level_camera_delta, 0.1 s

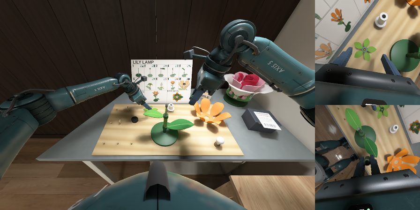R 132 247 305, -24 97 8, 30 0 95, 17. L -64 418 479, 47 86 19, 38 0 -92, 86. Base. Head 0 42. Camera 514, 0 67 74, 100 0 0

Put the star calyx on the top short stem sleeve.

R447504508500476501493 L499525506501509498500 B500500500
